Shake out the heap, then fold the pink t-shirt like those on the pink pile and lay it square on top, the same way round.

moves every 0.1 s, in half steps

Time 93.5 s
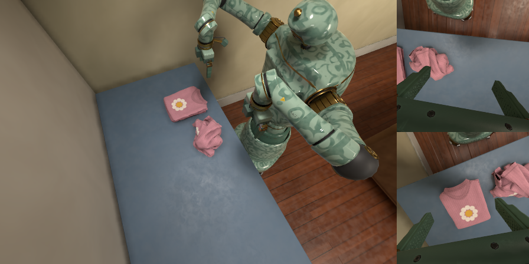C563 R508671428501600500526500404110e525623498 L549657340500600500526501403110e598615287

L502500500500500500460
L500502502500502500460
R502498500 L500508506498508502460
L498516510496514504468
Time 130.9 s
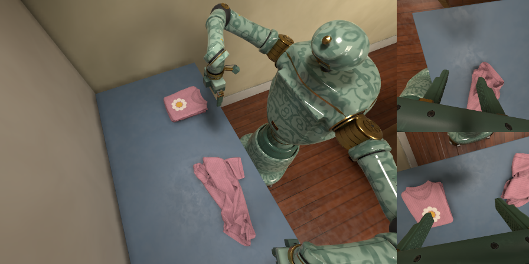C563 R517671384501600501538501408110e525623456 L573698230500600501400500495050e644644245

hold
hold
hold
hold
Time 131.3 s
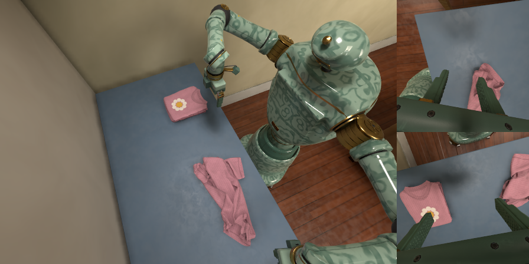C563 R517671384501600501539500408110e525623455 L573697230500600500400500495050e644644245

hold
hold
hold
R504500498
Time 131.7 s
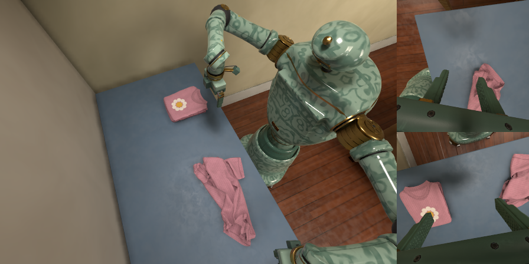C563 R517671384501600501539500408110e525623455 L573697230500600500400500495050e644644245

R508502494498504496500
R512504490496506492500e498502496
R519508485494510488500e498502496
R527510479492514486500e498502496
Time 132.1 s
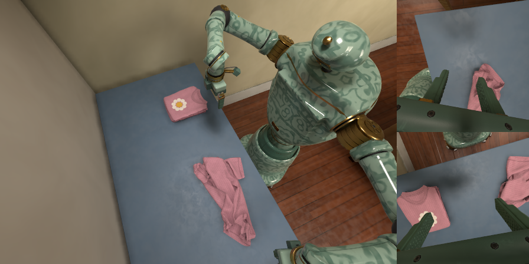C563 R519672382506600498535496406110e524624455 L573698230500600500400500495050e644644245

R537512473491520480500e496506494
R545510467491524476500e494510494
R551510462489528470500e494510492
R557508456489534464500e492516490
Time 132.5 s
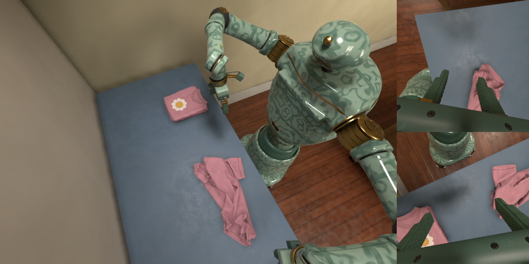C563 R528675375521597490517486402110e523625453 L573697230500600500400500495050e644644245

R562504452491540456500e492518492
R566496446494546450500e492518486
R570488440496552444500e492514488
R572480436500556438500e492516488
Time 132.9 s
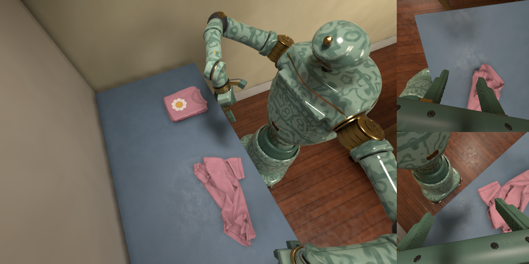C563 R541674364547585475479483404110e522628450 L573697230500600500400500495050e644644245

R566472432506562430500e490524486
R558462426513566420500e491524484
R547454423521570413500e491526482
R535450421527570407500e491528482
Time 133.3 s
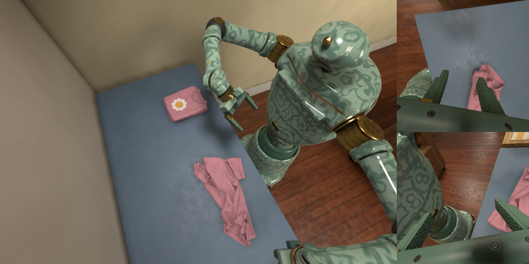C563 R553667349569556455437516424110e520632446 L573698230500600500400500495050e644644245

R519450419535572399500e491530482
R499454418542572393500e493528484
R479462417548570386500e493532482
R461476421554568382500
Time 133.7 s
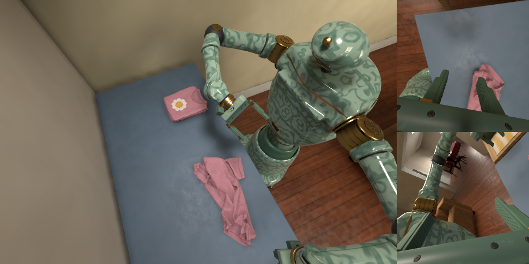C563 R554658332569521431447580472110e518637442 L573697230500600500400500495050e644644245

R444494424558568376500
R432514430560566374500
R426534438560564376500
R426552450562564378500
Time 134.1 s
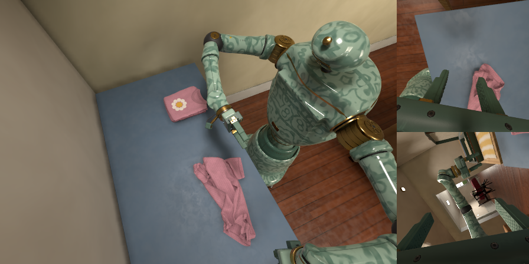C563 R541660317542507409530593521110e517643438 L573698230500600500400500495050e644644245

R429570462560564382500
R435580476560566388500
R444588490557566396500
R458590505557566404500e501504480
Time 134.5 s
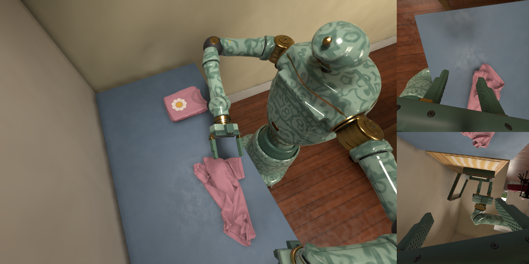C563 R528676311511528404594529519110e517646435 L573698230500600500400500495050e644644245

R469592519557566412500
R481586531555564422500
R495582542552562430500e501496482
R504572550550560438500e501494482
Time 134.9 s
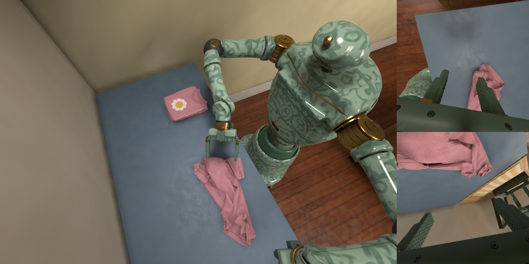C563 R524695317496562421592472474110e517645431 L573698230500600500400500495050e644644245

R514562556548556446500e501494484
R520552559548552454500e503490480
R524544561545548459500e503492482
R526536559541542467500e503492482
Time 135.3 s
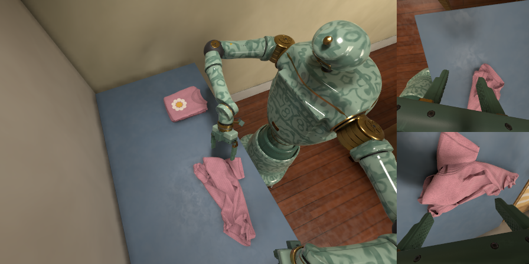C563 R528706329497585448561461432110e518644427 L573697230500600500400500495050e644644245

R526528555539538473500e500496486
R524520551535532479500e503494484
R523514545531526483500e502494486
R521508539524522487500e502494488
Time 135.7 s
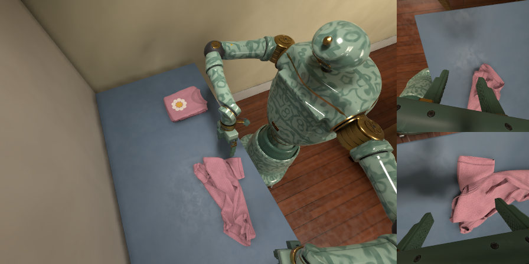C563 R532711339502596471537473411110e518643425 L573697230500600500400500495050e644644245

R517506531520518491500e500500492
R511504522516514495500e500500494
R507502516512508496500e500502496
R504500508506504498500e500498498
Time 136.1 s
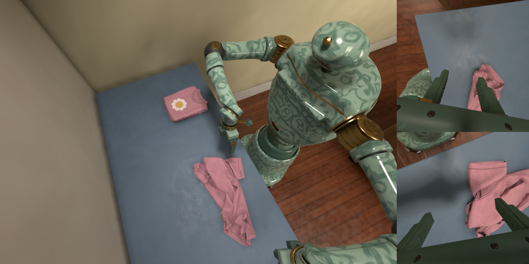C563 R535712344504598483526482405110e518643424 L573698230500600500400500495050e644644245

R502500504
hold
hold
R502498500
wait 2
R502498500
hold
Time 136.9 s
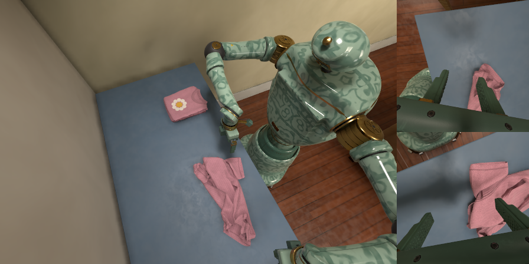C563 R535712345504599483525483405110e518643424 L573698230500600500400500495050e644644245

R502498500
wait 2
L492500512500504500490
L481502525498510502500
L467506543498516504500
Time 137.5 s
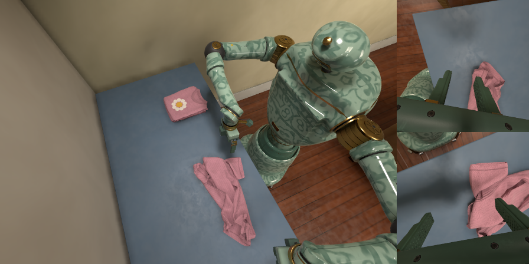C563 R535712345504599483525483405110e518643424 L571698232500600500400500498040e643644245

L456508555498520504500
L448508564498524504500
L444508570498526504500
L442510574498528504500
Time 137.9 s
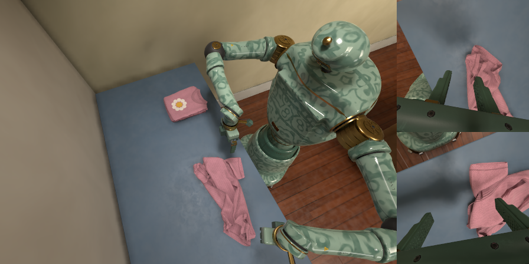C563 R535712345504599483525483405110e518643423 L561700245497600498401497515040e635644245

L442510574498528506500e444492508
L442510574498528506500
L442510574496528506500
L442512574496528506500
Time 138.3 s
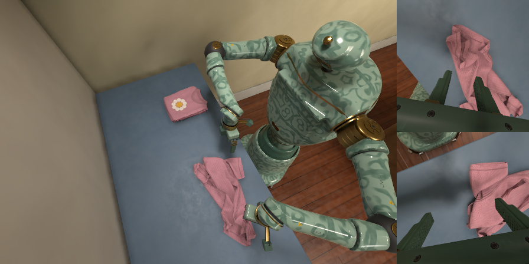C563 R535712345504599483525483405110e518643423 L548702260494600497406495534040e623643247

L442510574498528506500
L442508574498528506500
L442510574498528506500
L442510574498528506500
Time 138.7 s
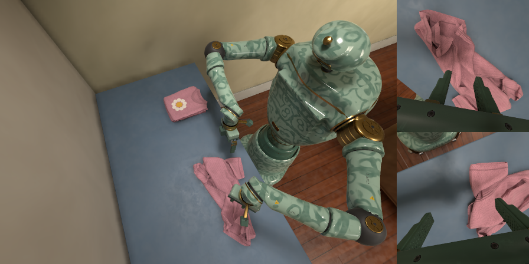C563 R535712345504599483525483405110e518643423 L536705276489599497415493553040e610645252

L442510574498528506500
L442510574498528506500e435504538
L442508574498528506500
L440508574496528506500
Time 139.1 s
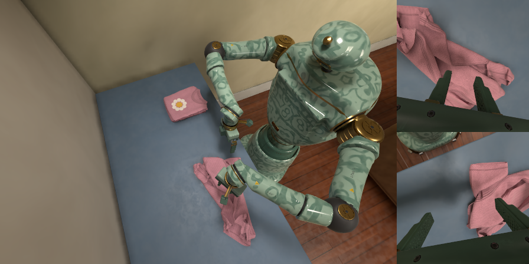C563 R535712345504599483525483405110e518643423 L524707291486599497428491569040e596646259

L442510574496528506500
L442510574498526506500
L442510574498526506500
L440508572498528506500
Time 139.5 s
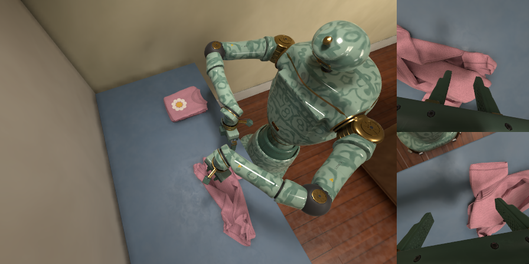C563 R535712345504599483525483405110e518643423 L511709307482598498443491582040e583649270

L440510574498528506500
L442510574496528506500
L442510572496528506500
L446508568498526506500
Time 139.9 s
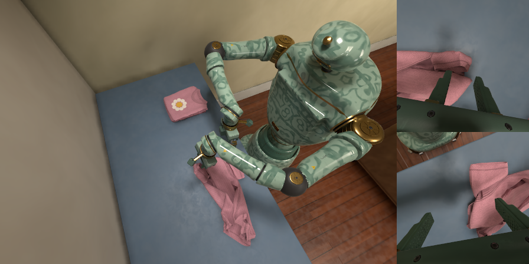C563 R535712345504599483525483405110e518643423 L499712322479598500461492592040e573653285

L452506560498522506500
L462506547498518506500
L473504531498512504500e485500540
L485500516500506504500
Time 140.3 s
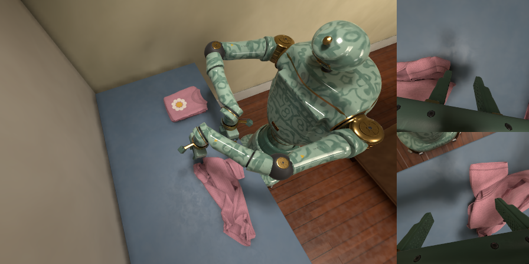C563 R535712345504599483525483405110e518643423 L491713333477597502474492596040e568656297

L494498504500502502500
hold
hold
L502498500
hold
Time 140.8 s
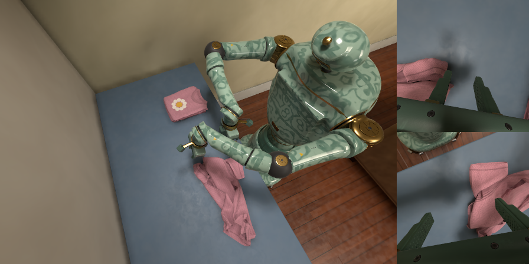C563 R535712345504599483525483405110e518643424 L490713334476597502475492597040e567655298

R502502494500500500460 L504500496500500500508
R502506486502500500460 L506504488
R501512476506500500460 L513512480
R501518466508500502466 L517518475498500498500
